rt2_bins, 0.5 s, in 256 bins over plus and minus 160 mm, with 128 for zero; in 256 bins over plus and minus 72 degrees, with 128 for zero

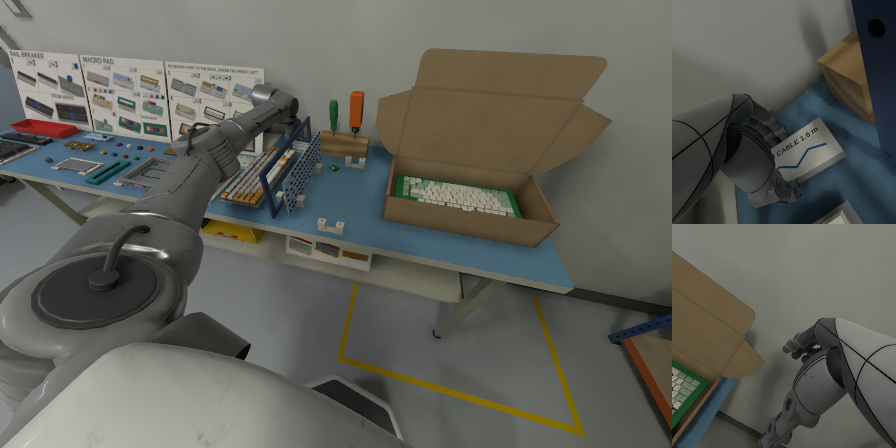R 727 -331 407, 17 3 -98, 96 20 17, 104, tips 9 -10 133, 25 112 135, 6 113 135, -11 113 131. L 827 575 18, 0 0 -100, -99 -12 0, 50, tips 13 -16 134, 25 -82 135, 6 -83 135, -11 -83 131. Base. Camera 127 36 481, 60 30 -74, 45 -89 0

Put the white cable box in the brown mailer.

0 128 128 128 128 128 128 0 128 128 128 128 128 128 128 128 128 128 128 128 128 128 156 128 128 128 170 127 128 128 128 128 128 128 128 128 128 128 128 128 128 128
